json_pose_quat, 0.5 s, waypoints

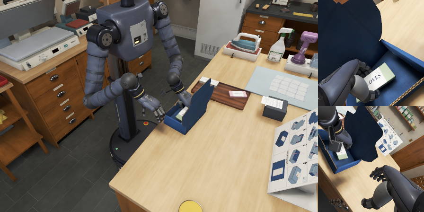R 434 -266 1053, 4 -7 -100, 90 43 0, 67, tips 15 6 125, 21 88 125, 4 89 125, -12 89 122, -28 91 109. L 481 -21 926, 1 16 -99, -99 10 1, 50, tips 16 -13 124, 20 -79 125, 3 -78 125, -13 -78 121, -27 -75 109. Base. Camera 931 -814 1799, -47 57 -68, 78 63 -1
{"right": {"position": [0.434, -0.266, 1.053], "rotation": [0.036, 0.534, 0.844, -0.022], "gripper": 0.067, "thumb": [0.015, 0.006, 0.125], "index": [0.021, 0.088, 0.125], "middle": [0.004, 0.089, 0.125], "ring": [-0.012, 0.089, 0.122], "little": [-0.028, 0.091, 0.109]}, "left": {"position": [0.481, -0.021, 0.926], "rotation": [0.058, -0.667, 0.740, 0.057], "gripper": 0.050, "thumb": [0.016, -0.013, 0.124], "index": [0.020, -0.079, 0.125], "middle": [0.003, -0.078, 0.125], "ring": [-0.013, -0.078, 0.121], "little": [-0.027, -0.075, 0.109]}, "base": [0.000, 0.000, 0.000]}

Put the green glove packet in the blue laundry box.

{"right": {"position": [0.434, -0.265, 1.054], "middle": [0.004, 0.088, 0.125], "ring": [-0.012, 0.090, 0.122], "little": [-0.027, 0.090, 0.109]}, "left": {"position": [0.482, -0.031, 0.896], "rotation": [0.012, -0.710, 0.704, -0.013], "gripper": 0.035, "thumb": [0.017, -0.030, 0.122], "index": [0.021, -0.069, 0.124], "middle": [0.004, -0.073, 0.124], "ring": [-0.013, -0.076, 0.122]}}
